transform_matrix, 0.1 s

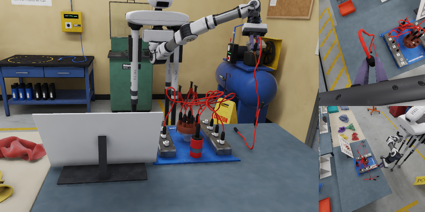R 799 402 474, 54 -11 -83, -19 -98 0, 16. Base. Camera 2011 -248 605, -93 14 -33, 14 99 4
matrix: 0.819 -0.193 0.541 0.799 -0.159 -0.981 -0.110 0.402 0.552 0.004 -0.834 0.474; gripper: 0.016
base: 0.000 0.000 0.000

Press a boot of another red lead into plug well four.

matrix: 0.818 -0.194 0.542 0.800 -0.159 -0.981 -0.110 0.402 0.553 0.004 -0.833 0.473; gripper: 0.000
